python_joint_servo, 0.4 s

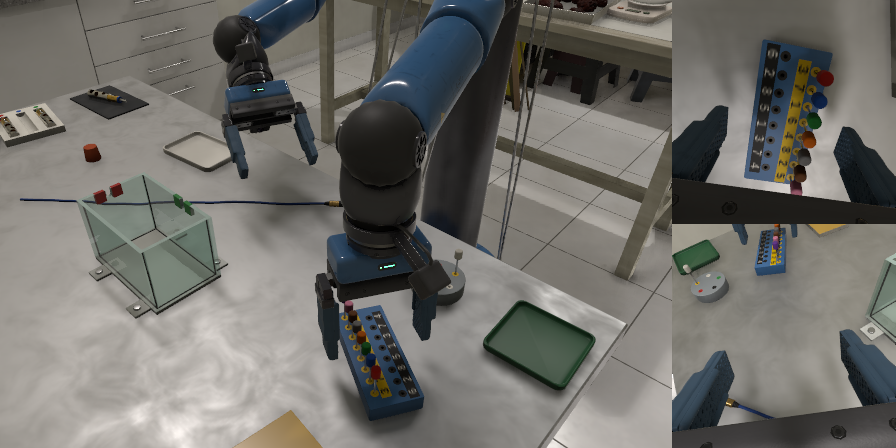R joints -30 14 74 50 -53 114, 507 184 922, 20 82 -53, 97 -24 0, 94. L joints 28 35 50 -3 -81 -139, 574 493 870, 3 8 -100, 93 -36 0, 94. Torso joints 771. Camera 855 800 1321, -48 -65 -59, -81 59 0
right.servo_j([-0.516, 0.241, 1.288, 0.879, -0.921, 1.997])
right.gripper.move(0.094)
left.servo_j([0.490, 0.611, 0.867, -0.055, -1.410, -2.421])
left.gripper.move(0.094)
torso.move(0.771)

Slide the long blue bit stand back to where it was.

left.servo_j([0.494, 0.508, 1.265, -0.055, -1.705, -2.441])
